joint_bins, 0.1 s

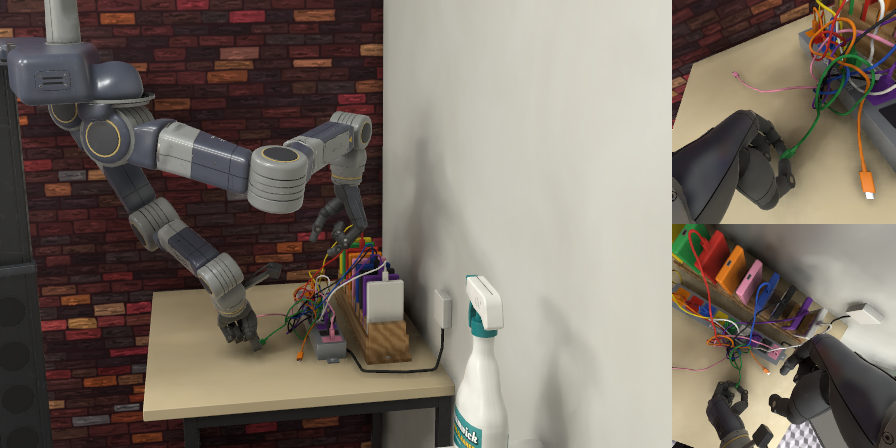R joints 41 79 -82 80 82 -96 58, 478 -178 236, -61 25 -75, 72 -22 -66, 17, tips 15 25 124, 15 69 125, 6 44 75, -10 40 66, -22 39 59. L joints -45 35 -44 52 -3 -104 164, 354 -113 4, 30 -14 -94, -19 -98 9, 0, tips 17 -36 106, 19 -53 108, 6 -45 62, -10 -43 56, -22 -42 51. Torso joints 673. Base. Camera -204 -1754 739, 40 88 -26, 91 -41 -1

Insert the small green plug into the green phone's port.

128 128 128 128 128 128 128 46 128 128 128 128 128 128 128 128 128 128 128 128 128 128 128 129 129 128 133 128 124 126 0 128 128 128 128 128 128 128 128 128 128 128 128 128 128 128 128 128 128 128
